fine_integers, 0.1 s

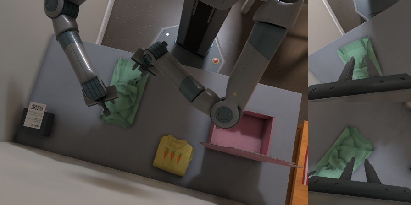R 613 -148 89, -1 0 -100, 74 -68 -1, 36. L 409 -108 69, 13 -29 -95, 4 96 -28, 37. Base. Camera 692 144 1245, -16 -9 -98, -51 86 0
61260,-14779,8881,-28714,-12625,59,3560,40925,-10837,6925,379,29701,-4338,3703,0,0,0

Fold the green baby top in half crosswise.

63274,-15672,8558,-27508,-15239,62,3560,43613,-8332,7262,2394,30188,-3189,3703,9,18,-2
